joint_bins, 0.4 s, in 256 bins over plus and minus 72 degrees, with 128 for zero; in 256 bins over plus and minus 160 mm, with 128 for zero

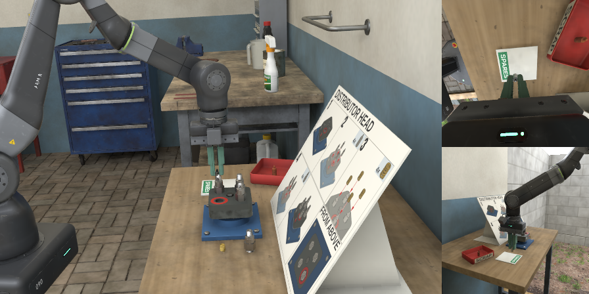R joints -32 36 86 0 58 -67, 514 208 55, 1 0 -100, 99 16 1, 9. Torso joints 399. Base. Camera 713 -873 475, -16 94 -31, 99 15 -5

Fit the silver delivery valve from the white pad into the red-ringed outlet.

142 118 125 128 141 114 0 128 128 128 128
